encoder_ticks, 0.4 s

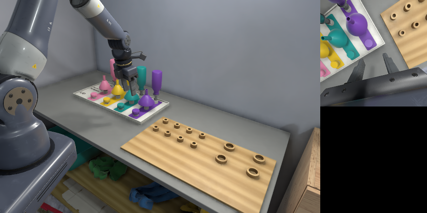R joints 17 40 91 -6 39 -154, 518 -158 923, 14 -11 -98, -63 -78 0, 50. Torso joints 535. Base. Camera -334 -432 1326, 87 14 -47, 18 -98 4
2245,2507,3080,1979,2496,295,50,535,0,0,2048

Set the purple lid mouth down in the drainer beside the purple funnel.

2243,2466,3129,1978,2492,298,50,535,0,0,2048
